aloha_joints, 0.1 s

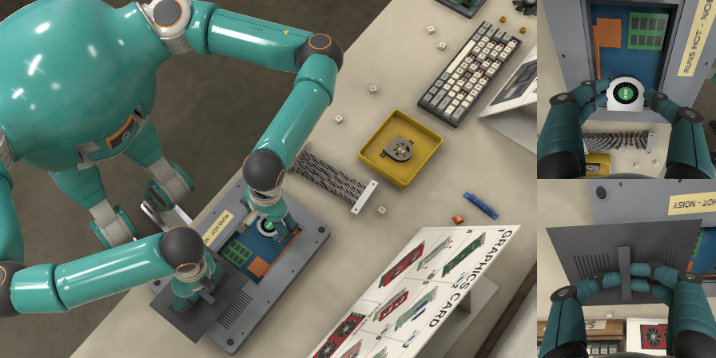R joints 126 50 -72 86 99 -98 -36, 557 -72 890, 1 0 -100, -20 98 0, 8, tips 0 -14 129, 12 11 130, -12 11 130. L joints 116 59 -64 100 96 -99 79, 527 124 864, 1 0 -100, -98 -19 -1, 46, tips 0 32 145, 12 -30 147, -12 -33 146. Torso joints 316. Base. Camera 947 -179 2123, -36 26 -90, 65 76 -3
[2.024, 1.035, -1.122, 1.744, 1.671, -1.722, 1.372, 0.37, 0.000, 0.032, 0.145, 0.012, -0.030, 0.147, -0.012, -0.033, 0.146, 2.198, 0.871, -1.260, 1.501, 1.734, -1.705, -0.631, 0.07, 0.000, -0.014, 0.129, 0.012, 0.011, 0.130, -0.012, 0.011, 0.130, 0.316, 0.000, 0.000, 0.000]

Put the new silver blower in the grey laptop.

[2.016, 1.034, -1.123, 1.749, 1.664, -1.712, 1.370, 0.25, 0.000, 0.012, 0.140, 0.012, -0.014, 0.143, -0.012, -0.016, 0.143, 2.198, 0.872, -1.259, 1.501, 1.735, -1.704, -0.631, 0.00, 0.000, 0.004, 0.118, 0.012, -0.005, 0.119, -0.012, -0.007, 0.118, 0.316, 0.000, 0.000, 0.000]
